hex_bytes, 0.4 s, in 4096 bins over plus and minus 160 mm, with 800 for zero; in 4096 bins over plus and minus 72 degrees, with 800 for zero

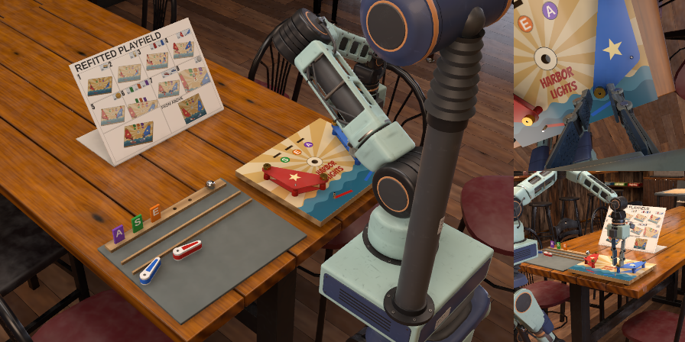R 277 1065 1487, 0 100 -1, 78 0 62, 30. Base. Camera 1154, 0 61 79, 100 0 0

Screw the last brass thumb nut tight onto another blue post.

7FF80C81380380434EC8E800800800
